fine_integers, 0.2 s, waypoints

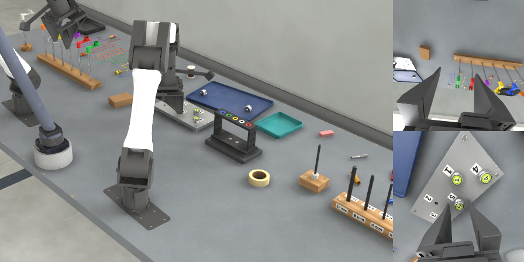R 419 -28 37, -1 -1 -100, -56 -83 1, 40. L 215 318 189, 32 -1 -95, 1 100 -1, 75. Camera -579 -1245 885, 57 65 -51, 76 -65 3
41907,-2847,3685,29945,-9084,-133,3992,21475,31754,18908,66,28149,-135,7500

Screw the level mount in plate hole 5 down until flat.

41422,-2927,3412,30580,-6208,-259,3973,21484,31738,18882,67,28149,-135,7500
